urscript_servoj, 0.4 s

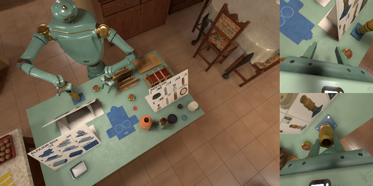R joints 91 28 -95 94 -125 101 39, 478 -109 189, -1 0 -100, -4 -100 0, 42. L joints 39 52 -42 120 -149 84 -11, 479 202 180, 43 -35 -83, -61 -79 1, 62. Torso joints 376. Base. Camera 1009 458 1303, -39 4 -92, 7 100 2
servoj([1.5934, 0.4829, -1.6640, 1.6477, -2.1755, 1.7565, 0.6725]) # right
rq_move(157) # right
servoj([0.6891, 0.9043, -0.7274, 2.0924, -2.5979, 1.4708, -0.1966]) # left
rq_move(112) # left
set_torso([0.376])
set_base([0.000, 0.000, 0.0000])

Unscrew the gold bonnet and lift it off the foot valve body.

servoj([1.6831, 0.4749, -1.7846, 1.6517, -2.0505, 1.6426, -0.2600]) # right
rq_move(180) # right
servoj([0.6906, 0.9033, -0.7287, 2.0934, -2.5999, 1.4731, -0.1955]) # left
set_base([0.000, 0.000, -0.0002])
